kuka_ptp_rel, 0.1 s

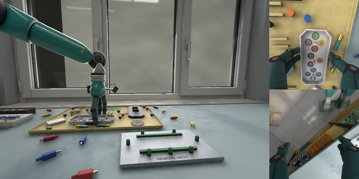R joints 137 102 -72 134 122 -99 -25, 347 -270 237, 0 0 -100, 0 100 0, 126, tips 0 -75 146, 12 74 147, -12 74 147. L joints 107 105 -91 112 -83 69 -113, 443 425 23, 0 0 -100, -80 -60 0, 71, tips 0 45 146, 12 -43 146, -12 -43 146. Torso joints 318. Base. Head 34 6. Camera 163 52 182, 82 56 -10, 56 -83 0

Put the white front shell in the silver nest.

L: PTP_REL {A1 0.21, A2 0.12, A3 0.29, A4 -0.13, A5 0.27, A6 0.49, A7 -0.20}
L: GRIP(56.0)
